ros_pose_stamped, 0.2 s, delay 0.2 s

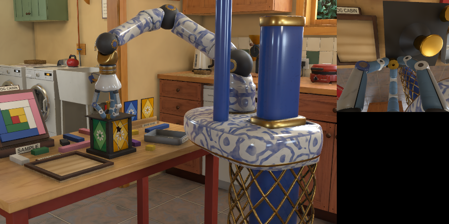R 213 442 162, 9 -3 -100, -15 -99 2, 20, tips 0 -18 146, 18 9 147, -13 9 145. Base. Camera -1143 913 441, 87 -46 -19, -46 -89 0
pose: {position: {x: 0.2130, y: 0.4415, z: 0.1621}, orientation: {x: 0.996, y: -0.073, z: 0.047, w: 0.014}}
gripper: {position: 0.0198}
thumb: {thumb_x: 0.0000, thumb_y: -0.0181, thumb_z: 0.1456}
index: {index_x: 0.0177, index_y: 0.0092, index_z: 0.1470}
middle: {middle_x: -0.0127, middle_y: 0.0093, middle_z: 0.1447}
base: {forward: 0.0000, left: 0.0000, turn_left: 0.000}

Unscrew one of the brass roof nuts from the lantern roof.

pose: {position: {x: 0.2113, y: 0.4415, z: 0.1617}, orientation: {x: 0.982, y: 0.184, z: 0.044, w: 0.028}}
gripper: {position: 0.0052}
thumb: {thumb_x: 0.0000, thumb_y: -0.0103, thumb_z: 0.1422}
index: {index_x: 0.0037, index_y: 0.0020, index_z: 0.1400}
middle: {middle_x: -0.0066, middle_y: 0.0022, middle_z: 0.1407}
